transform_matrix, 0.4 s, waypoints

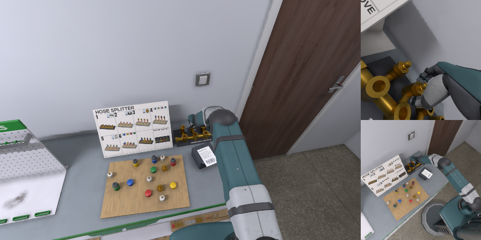R 778 74 65, 11 -13 -99, 96 27 7, 40, tips 15 20 124, 24 74 126, 7 74 125. Base. Camera 20 172 928, 69 -1 -73, -2 -100 0
matrix: -0.260 0.960 0.107 0.778 0.953 0.273 -0.129 0.074 -0.153 0.069 -0.986 0.065; gripper: 0.040; thumb: 0.015 0.020 0.124; index: 0.024 0.074 0.126; middle: 0.007 0.074 0.125
base: 0.000 0.000 0.000

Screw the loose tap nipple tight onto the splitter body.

matrix: -0.423 0.879 0.220 0.776 0.844 0.470 -0.259 0.074 -0.331 0.076 -0.941 0.064; thumb: 0.015 0.019 0.124; index: 0.024 0.075 0.126; middle: 0.007 0.075 0.125
